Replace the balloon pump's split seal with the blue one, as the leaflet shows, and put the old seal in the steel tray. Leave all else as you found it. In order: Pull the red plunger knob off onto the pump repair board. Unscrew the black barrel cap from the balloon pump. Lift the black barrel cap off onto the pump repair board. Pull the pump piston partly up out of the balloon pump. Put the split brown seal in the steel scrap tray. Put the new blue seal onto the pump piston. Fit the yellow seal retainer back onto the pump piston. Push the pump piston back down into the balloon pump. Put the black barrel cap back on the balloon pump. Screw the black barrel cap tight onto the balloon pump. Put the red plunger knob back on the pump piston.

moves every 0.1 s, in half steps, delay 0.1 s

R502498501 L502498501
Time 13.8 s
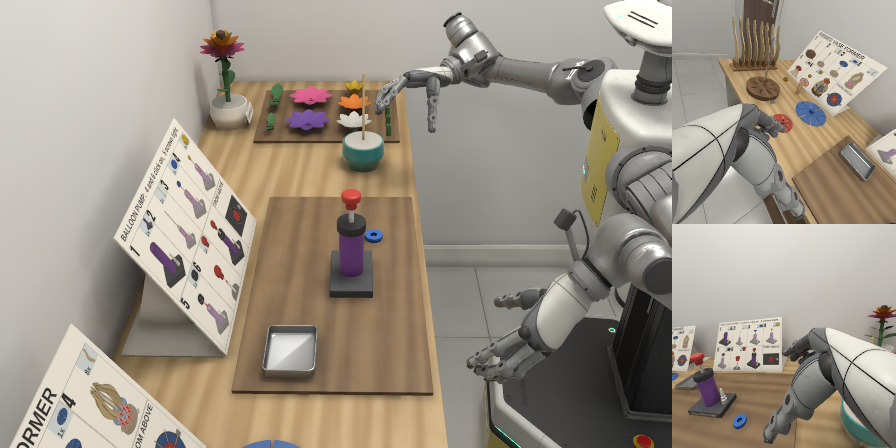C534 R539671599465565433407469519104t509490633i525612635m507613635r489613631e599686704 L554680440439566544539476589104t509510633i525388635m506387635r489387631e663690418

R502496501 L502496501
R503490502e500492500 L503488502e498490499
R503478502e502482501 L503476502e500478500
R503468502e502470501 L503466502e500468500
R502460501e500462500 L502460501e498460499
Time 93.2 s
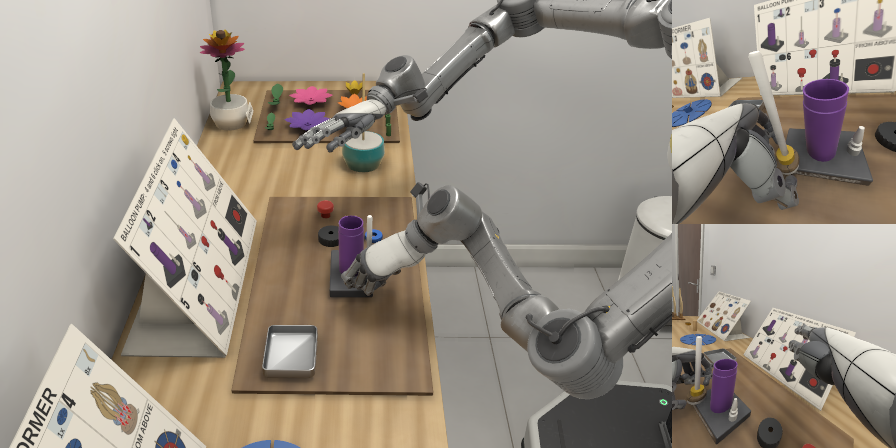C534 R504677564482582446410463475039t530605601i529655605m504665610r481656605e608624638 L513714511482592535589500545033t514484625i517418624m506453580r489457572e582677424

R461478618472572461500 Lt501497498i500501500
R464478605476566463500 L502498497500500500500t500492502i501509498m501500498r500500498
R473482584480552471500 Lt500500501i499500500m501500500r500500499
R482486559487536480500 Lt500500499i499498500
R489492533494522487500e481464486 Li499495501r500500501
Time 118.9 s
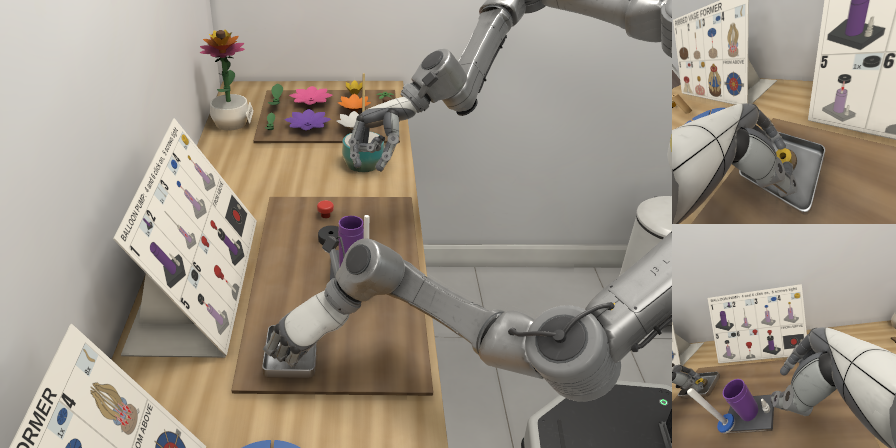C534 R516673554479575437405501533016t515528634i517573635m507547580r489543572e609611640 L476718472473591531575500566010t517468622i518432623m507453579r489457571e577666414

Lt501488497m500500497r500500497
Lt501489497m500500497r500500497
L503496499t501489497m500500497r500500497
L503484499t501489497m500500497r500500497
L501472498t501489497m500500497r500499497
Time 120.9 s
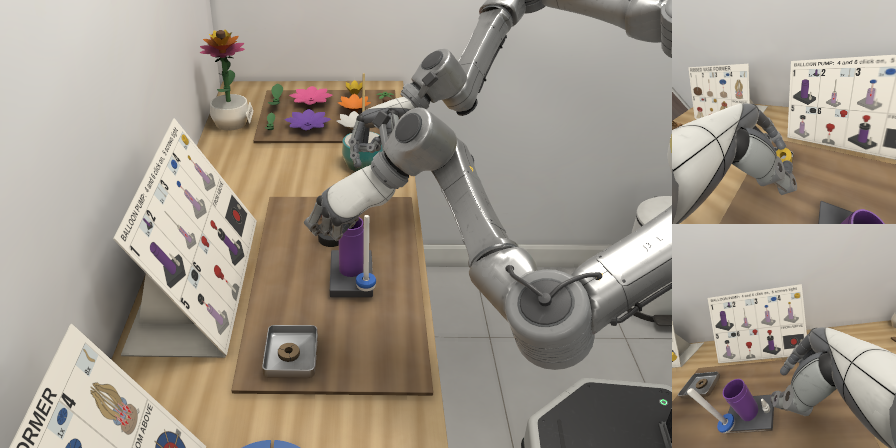C534 R516673554479575437405501532016t515528634i517573635m507547580r489543572e609611640 L498670496477591534583500555009t517467622i519432623m507452568r489453560e567652415

L562498567500516500500t500489497
L553500559501514498500t500489496
L542504546499512497500t500489496
L527510529t500489497
L514516511500502500500t500489497
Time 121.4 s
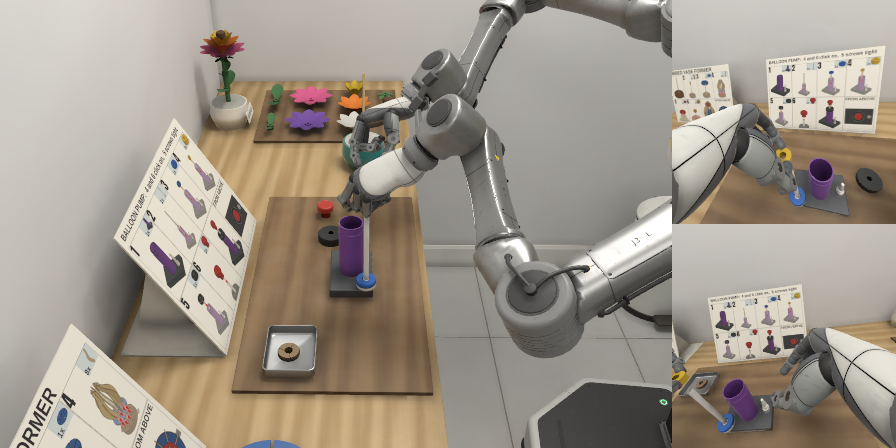C534 R516673554479574437405501532016t515528634i517573635m507547580r489543572e609611640 L511671511482591536590500544009t517467622i519432623m507452568r489453560e566655423

L506512502t500489497
Lt500489497
Lt500489497
Lt500489497
Lt500489497
Lt500489496
Lt500489496
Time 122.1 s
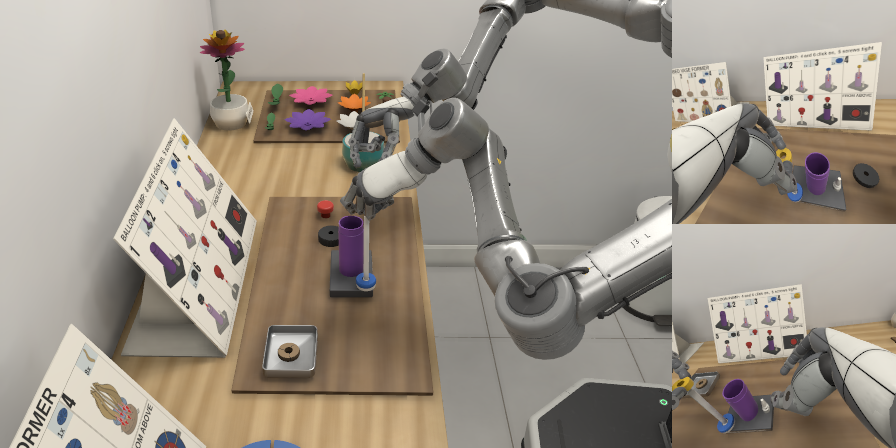C534 R516673554479574437405501532016t515528634i517573635m507547580r489543572e609611640 L512673512482591536590500544009t517467622i519432623m507452568r489453560e567657424

L502498497t500489496
Lt500489497
Lt500489497
Lt500489497
L501500498t500489497
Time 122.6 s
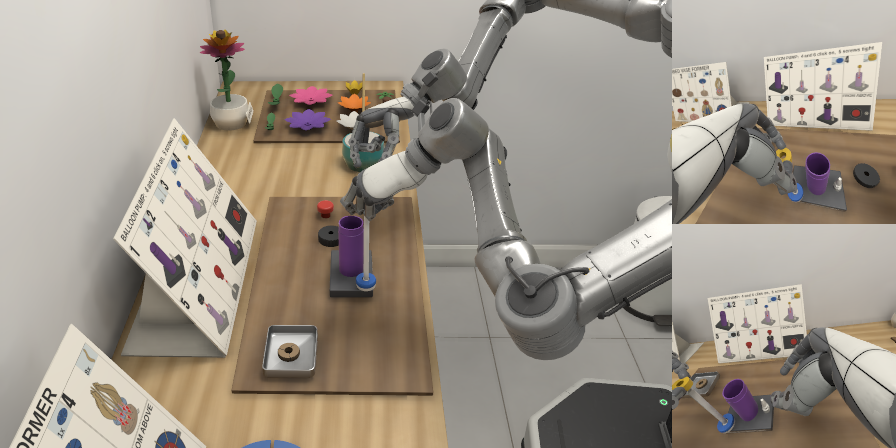C534 R516673554479575437405501533016t515528634i517573635m507547580r489543572e609611640 L512673512482591536590500544009t517467622i519432623m507452568r489453560e567657424

L501502498t500489497
L502508501t500489497e499498497
L502514501t500489497
L502518501t500489497
L503522499t500489496
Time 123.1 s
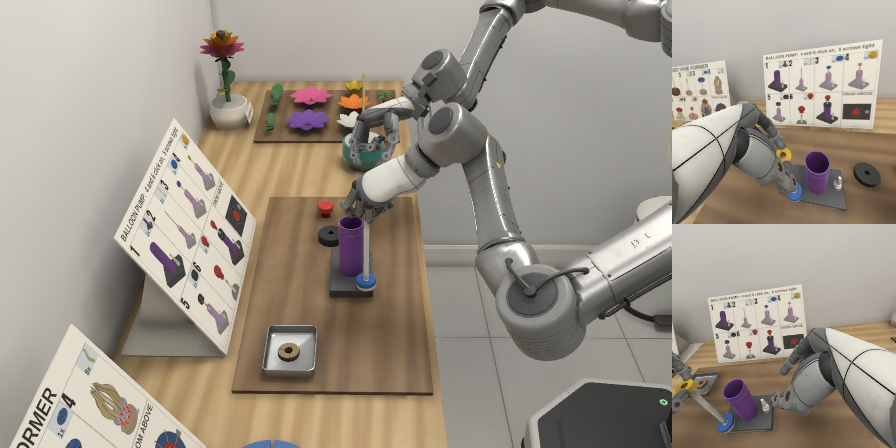C534 R516673554479575437405501533016t515528634i517573635m507547580r489543572e609611640 L512676512482591536590500544009t517467622i519432623m507452568r489453560e567657424

L504522498t500489496
L503534499t500489496
L501556498t500489497
L502572497t500489497e520528494
L501578498t500489497e522530495
